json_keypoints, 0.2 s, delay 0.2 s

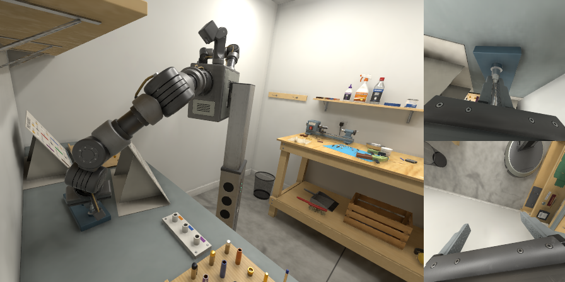R 359 -529 1316, 0 0 -100, 0 100 0, 110. L 230 666 924, 48 -39 -79, 63 78 0, 11. Base. Camera -301 1072 1341, 29 -92 -28, -94 -33 9
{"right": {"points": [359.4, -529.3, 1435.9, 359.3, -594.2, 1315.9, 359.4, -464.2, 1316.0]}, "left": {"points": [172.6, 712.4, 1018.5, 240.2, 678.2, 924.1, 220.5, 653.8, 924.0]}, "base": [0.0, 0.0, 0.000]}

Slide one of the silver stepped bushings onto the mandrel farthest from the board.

{"right": {"points": [359.2, -529.4, 1435.8, 359.2, -594.3, 1315.8, 359.2, -464.3, 1315.9]}, "left": {"points": [172.5, 712.2, 1018.8, 243.5, 682.4, 924.4, 216.9, 649.4, 924.3]}, "base": [0.1, 0.0, 0.000]}
